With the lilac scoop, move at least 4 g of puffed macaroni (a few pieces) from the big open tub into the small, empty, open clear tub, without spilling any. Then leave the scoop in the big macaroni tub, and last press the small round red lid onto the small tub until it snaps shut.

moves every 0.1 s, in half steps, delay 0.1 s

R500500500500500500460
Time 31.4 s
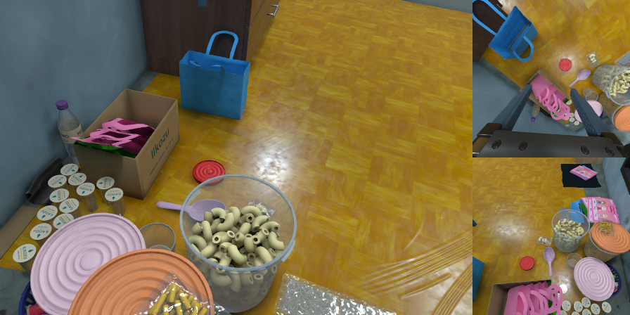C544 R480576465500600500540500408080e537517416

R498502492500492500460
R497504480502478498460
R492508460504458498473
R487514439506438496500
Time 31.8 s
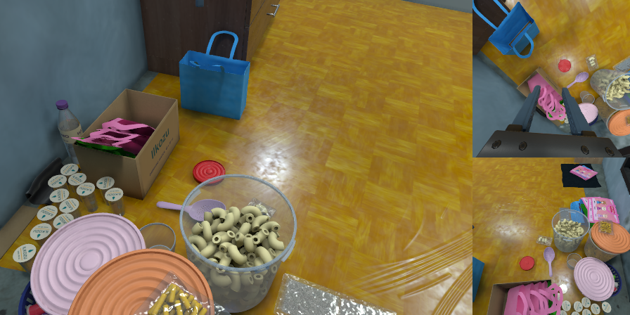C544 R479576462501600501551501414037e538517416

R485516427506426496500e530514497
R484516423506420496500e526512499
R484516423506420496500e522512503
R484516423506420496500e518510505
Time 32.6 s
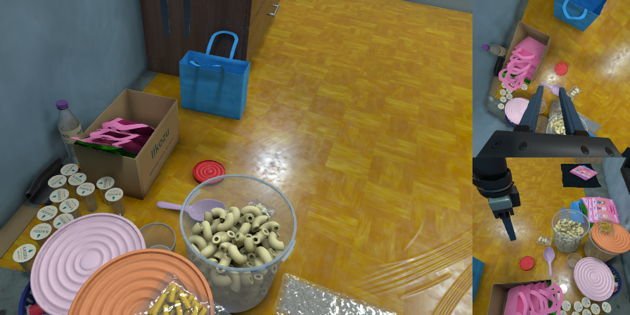C544 R472583429497599512598501517032e549523417

R480516421506420504500e508506502
R480516419506420504500e506504502
R480516419506420504500e502502502
R480516421504420506500
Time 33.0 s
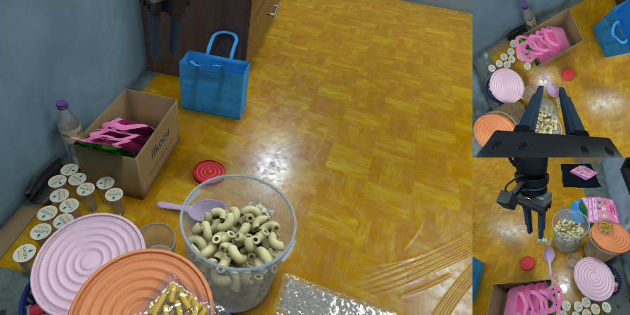C544 R467587411487598513569500572032e550524417

R480516419502420508500
R480516417500420508500e494494498
R482516417500420508500e490490496
R482514415498420508500e484490495
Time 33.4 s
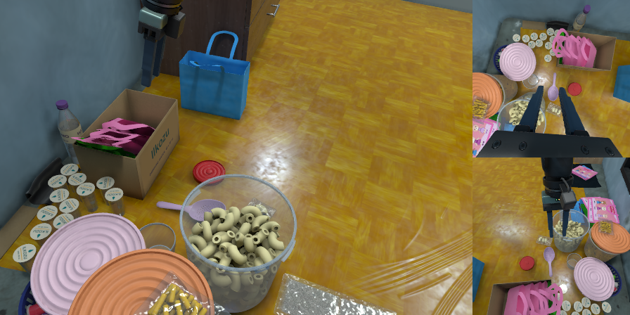C544 R463590395477597504522501598032e549523417

R485512431498434506500e482494499
R488506453498456506500e479502515
R490502465498468506500e472508533
R493504470498472504500e466510540
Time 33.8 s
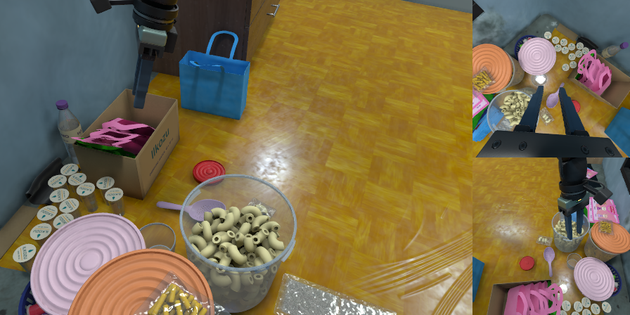C544 R460593379473596491470501596032e544522418

R495506470498472502500e462506540
R495506470498472502500e458498538
R495506470500472502500e454490534
R497506472500474502500e455486528
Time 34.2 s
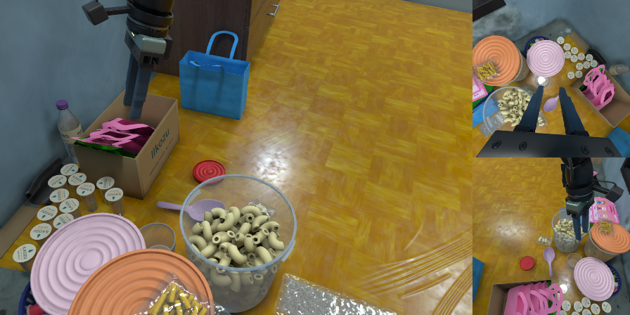C544 R459594372474595485451500587032e536522426

R499504484500482502500e473490519
hold
R500500498
hold
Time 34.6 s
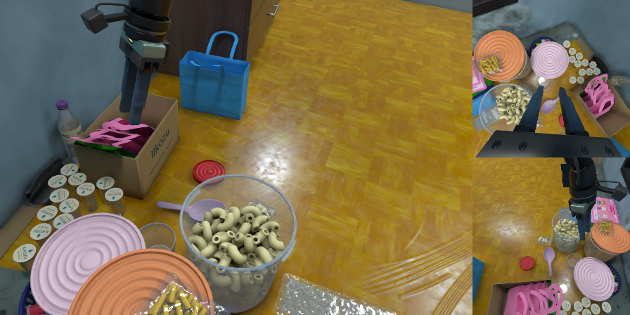C544 R458595370475595483442499581032e530520430

hold
R500502500
R500510500e500512502
R500518500e500522502
R500526500e500528500
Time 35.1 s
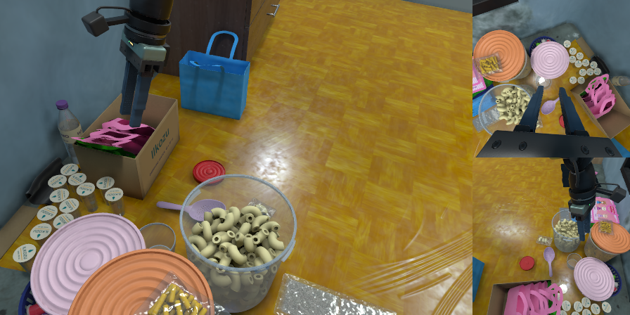C544 R458597369475595482442500581032e530521430

R500532500e500534500
R500540500e500538500
R500546500e498538498
R500548500e498536498
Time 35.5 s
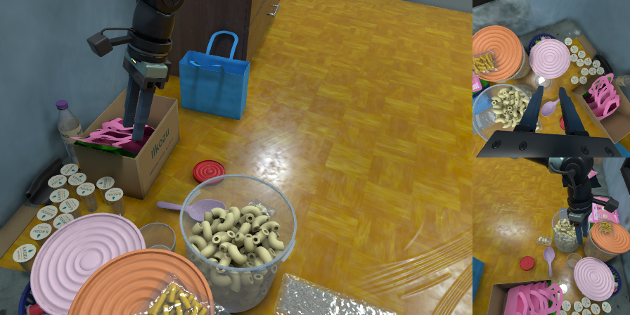C544 R458605370475595482442500581032e530528430

R500544500e500538498
R500538500e500540500
R500538500e500540500
R500538500e500540500
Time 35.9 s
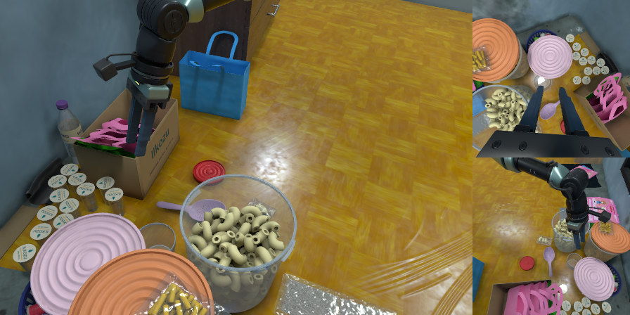C544 R458615369475595482442500581032e529537430

R500540500e500540500
R500542500e500540500
R500540500e500540500
R500540500e500540500
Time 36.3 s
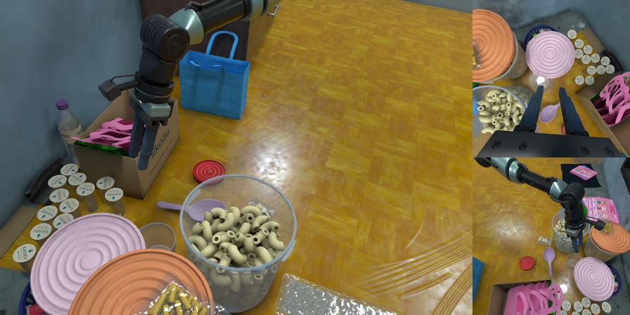C544 R458624370475595482442500581032e529546430

R500540500e500540500
R500538500e500540500
R500538500e500540500
R500540500e500540500
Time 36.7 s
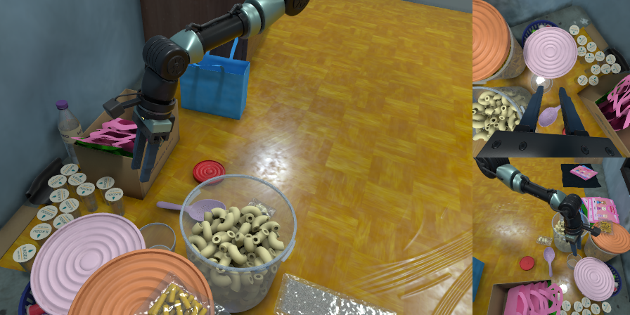C544 R458633369475595482442500581032e529555430

R500540500e500540500
R500540500e500540500
R500538500e500540500
R500540500e500540500
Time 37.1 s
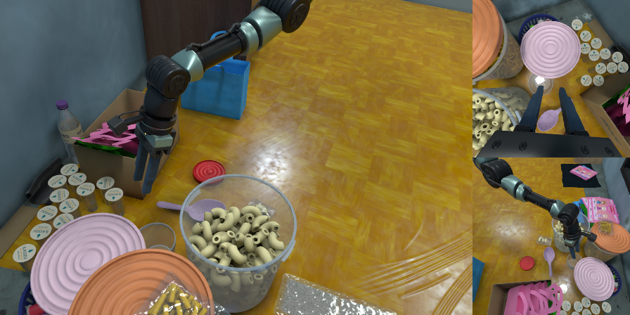C544 R458642369475595482442500581032e529564430

R500538500e500540500
R500538500e500540500
R500540500e500540500
R500540500e500540500
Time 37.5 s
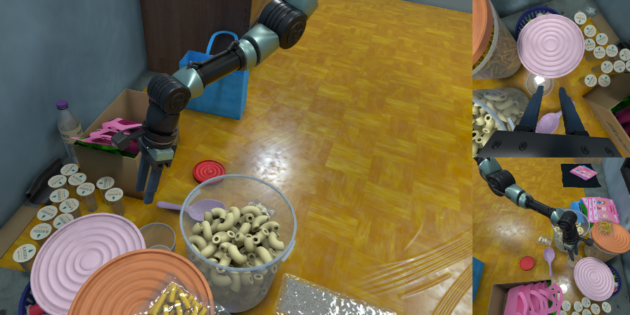C544 R458651369475595482442500581032e529573430

R500540500e500540500
R500540500e500540500
R500540500e500540500
R500540500e500540500
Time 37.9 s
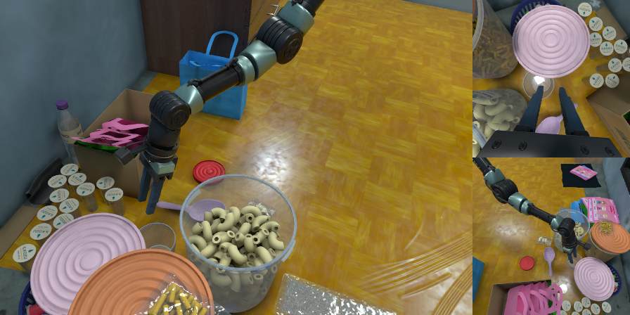C544 R458660369475595482442500581032e529582430

R500540500e500540500
R500540500e500540500
R500534500e500540502
R500528500e502542502
